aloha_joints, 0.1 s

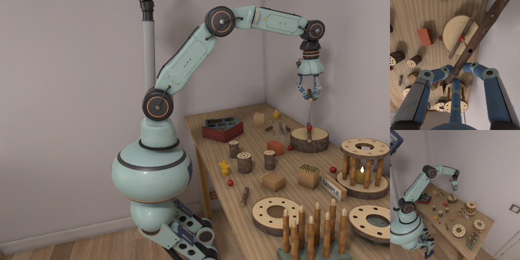R joints -1 31 69 0 72 24, 578 7 246, 0 0 -100, 92 -39 0, 25, tips 0 -13 148, 21 14 148, -20 14 147. Torso joints 261. Base. Camera 82 -1090 584, 1 94 -35, 99 -6 -12
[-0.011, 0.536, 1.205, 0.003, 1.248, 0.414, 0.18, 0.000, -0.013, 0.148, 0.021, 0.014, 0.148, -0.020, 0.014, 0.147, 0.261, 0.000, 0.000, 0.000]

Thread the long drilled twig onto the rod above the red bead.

[-0.011, 0.540, 1.213, 0.004, 1.237, 0.413, 0.07, 0.000, 0.001, 0.141, 0.018, 0.003, 0.145, -0.017, 0.006, 0.144, 0.261, 0.000, 0.000, 0.000]
